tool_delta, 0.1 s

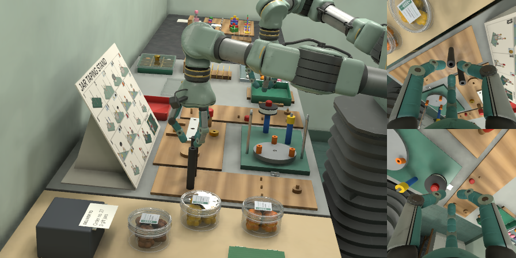R 251 526 1686, 0 100 -1, -2 1 100, 26, tips 0 -21 147, 18 10 146, -18 11 146. L 31 537 1262, 0 100 0, -100 0 5, 28, tips 0 22 146, 19 -11 146, -19 -11 146. Base. Camera 1462, 2 38 93, 100 -6 0

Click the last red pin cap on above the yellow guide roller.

R511528515500500477501t500499500i500500500m500500500 L500500500500500500501t500500500i500500500m500500500 B500500500
